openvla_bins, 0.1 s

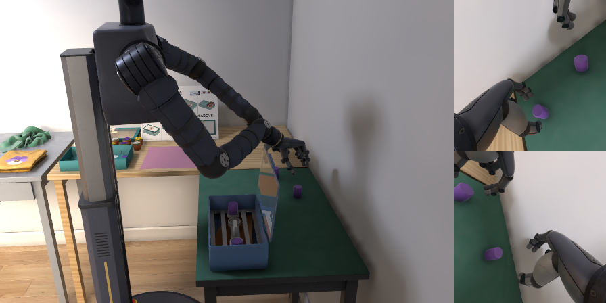R 267 56 1494, 42 90 11, 73 -41 55, 55, tips 15 12 125, 24 81 125, 6 81 125, -10 40 66, -22 39 60. L 202 36 1702, 1 93 37, -100 3 -4, 55, tips 15 -12 124, 24 -82 125, 7 -82 125, -10 -40 66, -21 -39 60. Base. Camera 765, -1 -93 -38

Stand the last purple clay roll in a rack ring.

128 140 140 128 128 127 145 128 128 128 128 128 128 128 128 128 128 128 128 128 128 128 129 131 131 129 128 128 146 128 128 128 128 128 128 128 128 128 128 128 128 128 128 128 128 128 128
